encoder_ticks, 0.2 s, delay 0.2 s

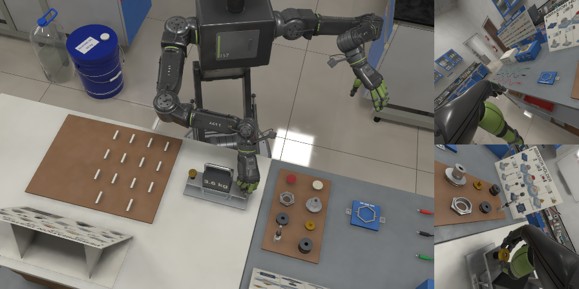R joints 79 15 -81 82 41 -83 49, 597 -38 99, 5 -27 -96, 98 22 -1, 21, tips 12 26 124, 24 62 125, 5 62 125, -10 40 61, -21 40 55. L joints 13 84 15 134 55 -96 63, 400 421 270, 22 13 -97, -83 -49 -26, 96, tips 15 12 123, 21 -106 124, 4 -106 125, -13 -107 122, -28 -104 102. Torso joints 423. Base. Camera 1348 -259 1510, -55 9 -83, 13 99 2
2946,2218,1126,2977,2510,1107,2600,21,12,26,124,24,62,125,5,62,125,-10,40,61,-21,40,55,2192,3000,2224,3568,2674,958,2767,96,15,12,123,21,-106,124,4,-106,125,-13,-107,122,-28,-104,102,423,0,0,2048

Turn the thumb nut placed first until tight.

2947,2141,1134,2892,2476,986,2744,5,22,66,106,21,45,118,5,44,116,-10,41,57,-21,40,52,2191,2995,2228,3569,2673,955,2764,96,15,12,123,21,-106,124,4,-106,125,-13,-107,122,-28,-104,102,423,0,0,2048
